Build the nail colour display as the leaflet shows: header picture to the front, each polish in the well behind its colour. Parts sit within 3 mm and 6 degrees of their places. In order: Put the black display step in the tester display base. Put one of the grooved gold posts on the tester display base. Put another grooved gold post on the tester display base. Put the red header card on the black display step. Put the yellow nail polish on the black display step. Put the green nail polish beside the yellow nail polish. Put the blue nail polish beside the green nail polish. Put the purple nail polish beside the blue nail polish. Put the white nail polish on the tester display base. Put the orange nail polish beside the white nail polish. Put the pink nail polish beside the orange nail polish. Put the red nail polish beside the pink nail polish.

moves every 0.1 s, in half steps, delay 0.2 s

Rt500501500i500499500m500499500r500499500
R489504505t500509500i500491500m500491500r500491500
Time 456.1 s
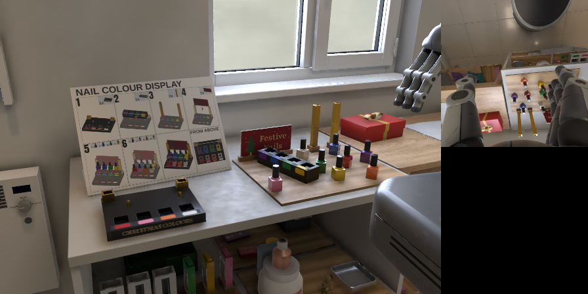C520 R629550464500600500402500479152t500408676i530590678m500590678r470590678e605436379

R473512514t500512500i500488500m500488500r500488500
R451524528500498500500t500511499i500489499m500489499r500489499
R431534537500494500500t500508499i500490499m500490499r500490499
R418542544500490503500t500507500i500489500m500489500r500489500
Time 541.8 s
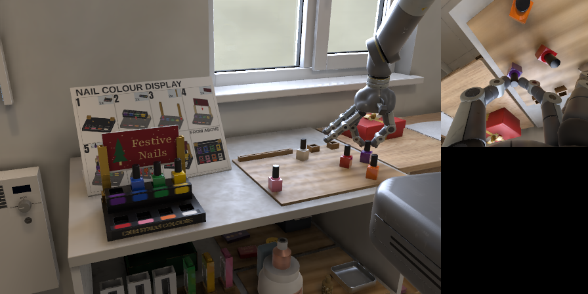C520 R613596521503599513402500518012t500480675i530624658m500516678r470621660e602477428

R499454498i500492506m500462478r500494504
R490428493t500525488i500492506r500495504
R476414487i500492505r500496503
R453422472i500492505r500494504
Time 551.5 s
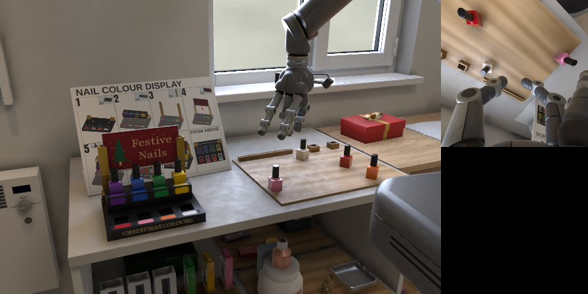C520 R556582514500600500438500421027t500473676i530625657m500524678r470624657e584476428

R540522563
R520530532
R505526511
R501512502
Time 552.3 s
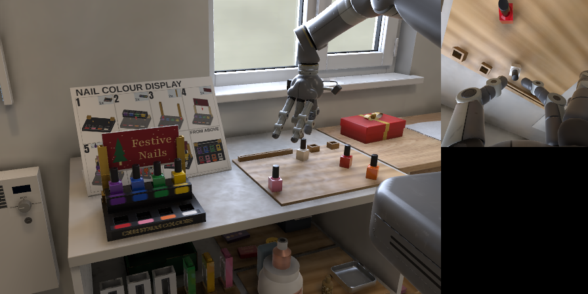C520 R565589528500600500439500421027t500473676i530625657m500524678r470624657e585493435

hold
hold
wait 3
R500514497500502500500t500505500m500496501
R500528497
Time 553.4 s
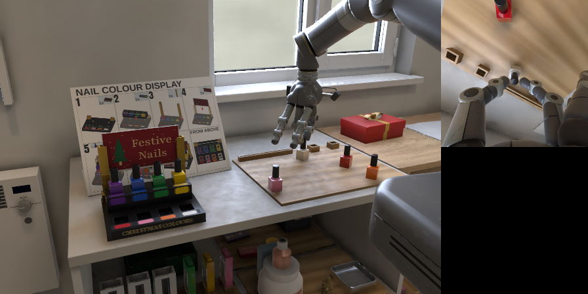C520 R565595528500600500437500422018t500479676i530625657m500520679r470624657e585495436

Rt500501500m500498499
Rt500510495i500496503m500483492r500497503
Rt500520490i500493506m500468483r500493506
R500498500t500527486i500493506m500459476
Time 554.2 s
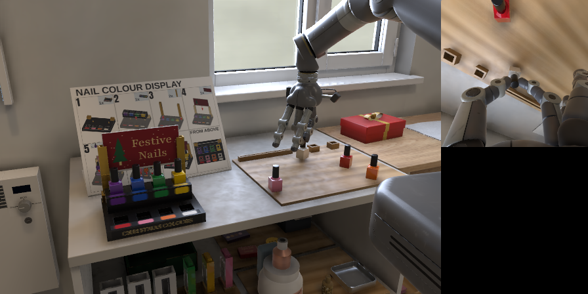C520 R563593526500600500438500422010t500483675i530615665m500516678r470615665e585491435

R444474422500504500500i500492505r500492505
R440474420497508500500i500492505r500492505
R438476419497510500500i500492505r500492505
R436480420498510501500i500493504r500492504
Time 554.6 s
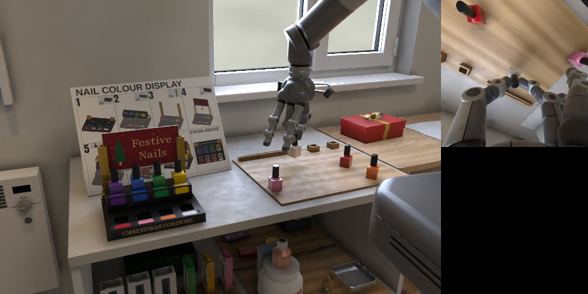C520 R552587510500600501435501424010t500483675i530605671m500516678r470606671e583474426

R434480421498510501500
R433480423497512502500e467460460
R431484427497512502500i500498501r500496501
R428486426497510500500
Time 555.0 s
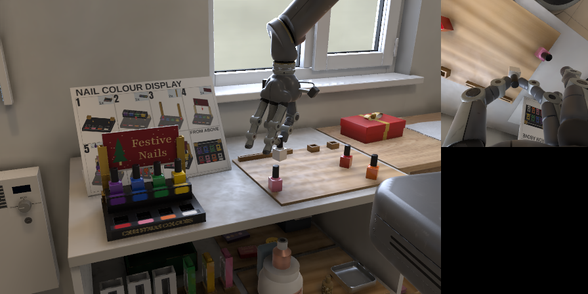C520 R537583492499600500428500430010t500483675i530599675m500516678r470598675e577463416

R428486426497510500500
R426488427498510501500
R424492431498510501500
R423492432498510501500
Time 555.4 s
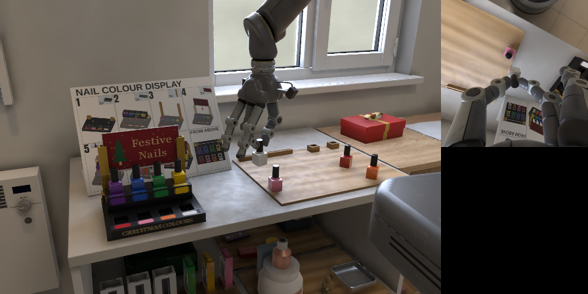C520 R521580476499600500423499436010t500483675i530598675m500516678r470594676e570457408

R421494434498510501500
R422494435498510501500
R419496437498510501500
R417500439498510501500
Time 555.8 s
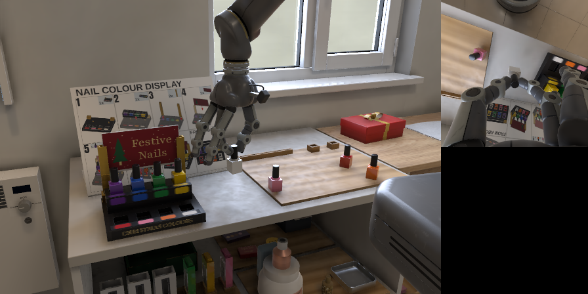C520 R503578461498600499418498443010t500483675i530598676m500516678r470594676e562455402

R416502440498508501500
R418508443498506501500
R436530455500504503500
R454552469
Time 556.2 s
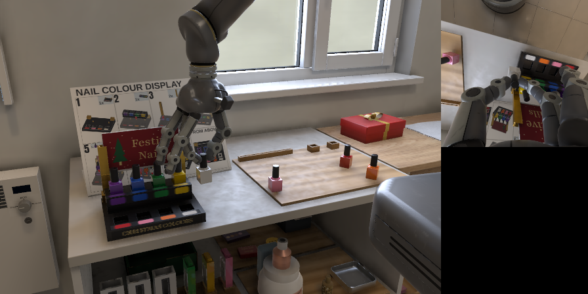C520 R485579447498600498414497449010t500483675i530598676m500516678r470594676e552456398

R477552485
R495540496500500500500
R503520500
hold
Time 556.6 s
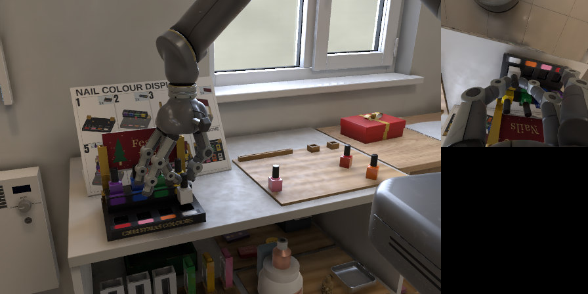C520 R478590443498600498414497449010t500483675i530598676m500516678r470594676e546462400

hold
hold
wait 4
R504502502498502504500
R505504504497502507500
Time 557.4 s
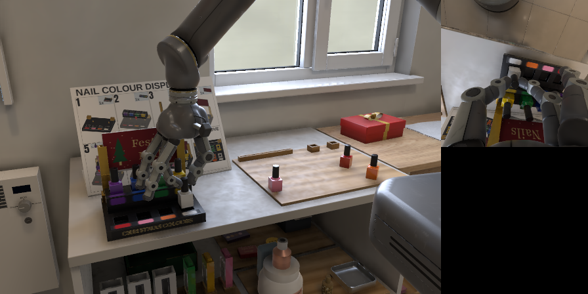C520 R479590443497600498414497449010t500483675i530598676m500516678r470594676e546462400

R505508504498502504500
R502514499
R499520498
R500520500
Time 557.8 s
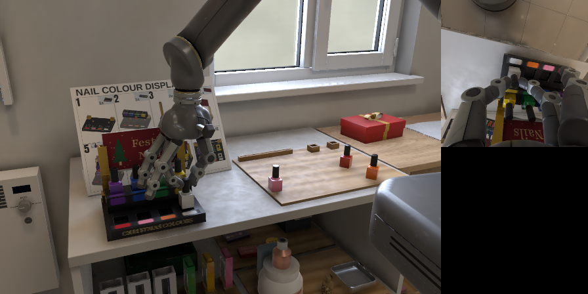C520 R479592444494600497413494451010t500483675i530598676m500516678r470594676e548462402

R500512500
hold
hold
Rt500513495m500478490
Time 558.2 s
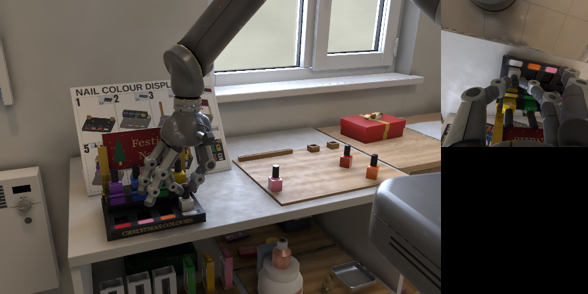C520 R479595443494600497413494451010t500483674i530598676m500516678r470594676e547464403

Rt500499500m500499500
Rt500498500m500501500
Rt500497500m500502500
Rt500497500m500503500
Rt500494500i500508496m500506500r500509496
Rt500493501i500516491m500506500r500519490
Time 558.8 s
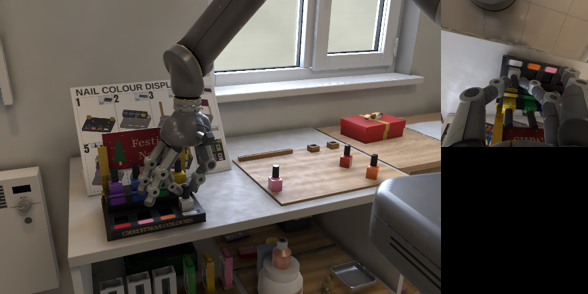C520 R479595443494600497413494451016t500479675i530598676m500519678r470594676e547464403

Rt500495501i500520487r500518490
Ri500516489r500516490
Ri500509492r500513490
R501490502i500509493r500511492
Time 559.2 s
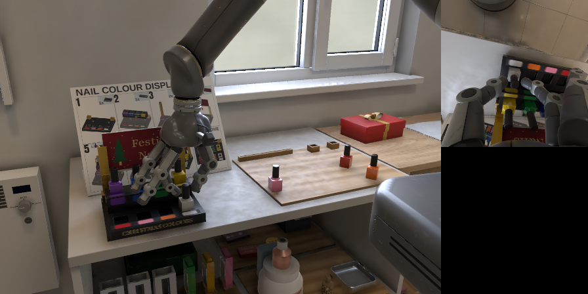C520 R479595443494600497413494451027t500474676i530615665m500524678r470613666e547464403

R502470499i500506494r500508494
R512456504i500505496
R533452511r500501499
R558464523500502500500
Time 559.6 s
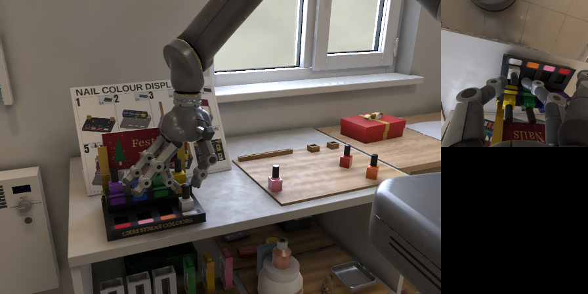C520 R480590444494600497413494451028t500474676i530623658m500525678r470624657e549461401

R584484531500504500500r500501499
R599498535499508498500r500502498
R600500537500512497500
R600500537500514497500
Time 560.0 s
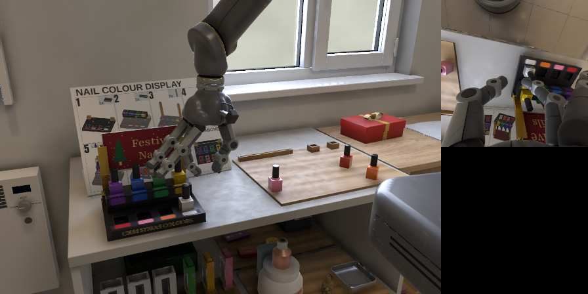C520 R497585450494600497412494453028t500474676i530625657m500525678r470623659e560455401

R599500535500514497500e537484501
R600502537500514497500r500503497e534486500
R600502537500514497500
R601500539500514497500
